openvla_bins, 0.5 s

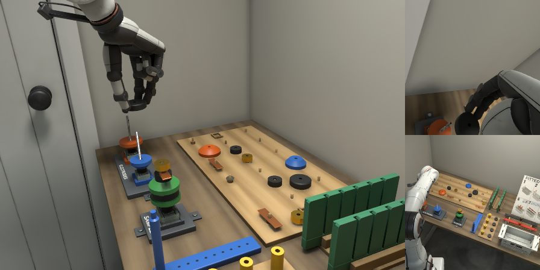R -160 -84 773, 5 92 38, 40 -37 84, 46, tips 21 31 177, 34 99 178, 9 99 178, -14 60 80, -31 59 72. Camera 1228, -5 -92 -38

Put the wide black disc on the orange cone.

113 134 137 129 128 127 59 128 128 128 128 128 128 128 128 128 128 128 128 128 128 128
